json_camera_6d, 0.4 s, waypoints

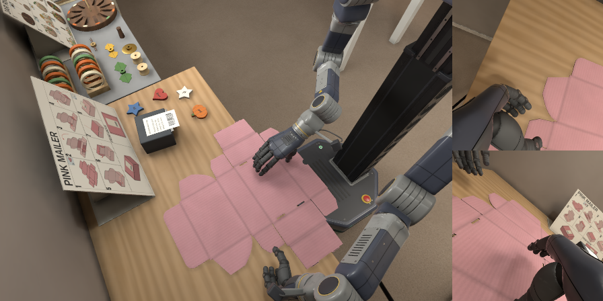R 158 49 878, -19 59 78, -84 31 -44, 96, tips 15 -12 123, 21 104 125, 4 106 126, -13 107 122, -28 104 102. L 118 285 690, -18 -38 91, 25 -91 -33, 49, tips 15 -15 124, 21 -79 126, 4 -79 126, -12 -80 122, -28 -82 110. Base. Camera 832, -5 -48 -87
{"right": {"position": [0.158, 0.049, 0.878], "rotation": [0.504, 0.743, -0.440, -0.842, 0.308, -0.444], "gripper": 0.096, "thumb": [0.015, -0.012, 0.123], "index": [0.021, 0.104, 0.125], "middle": [0.004, 0.106, 0.126], "ring": [-0.013, 0.107, 0.122], "little": [-0.028, 0.104, 0.102]}, "left": {"position": [0.118, 0.285, 0.690], "rotation": [-0.952, -0.162, -0.261, 0.246, -0.911, -0.332], "gripper": 0.049, "thumb": [0.015, -0.015, 0.124], "index": [0.021, -0.079, 0.126], "middle": [0.004, -0.079, 0.126], "ring": [-0.012, -0.080, 0.122], "little": [-0.028, -0.082, 0.110]}, "base": [0.000, 0.000, 0.000]}

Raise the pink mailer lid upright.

{"right": {"position": [0.158, 0.049, 0.878], "rotation": [0.504, 0.744, -0.439, -0.842, 0.309, -0.442], "gripper": 0.096, "thumb": [0.015, -0.012, 0.123], "index": [0.021, 0.106, 0.124], "middle": [0.004, 0.105, 0.126], "ring": [-0.013, 0.107, 0.122], "little": [-0.028, 0.104, 0.102]}, "left": {"position": [0.098, 0.306, 0.683], "rotation": [-0.892, 0.198, -0.407, 0.070, -0.828, -0.556], "gripper": 0.049, "thumb": [0.015, -0.015, 0.124], "index": [0.021, -0.078, 0.126], "middle": [0.004, -0.079, 0.126], "ring": [-0.012, -0.079, 0.122], "little": [-0.028, -0.082, 0.110]}, "base": [0.000, 0.000, 0.000]}
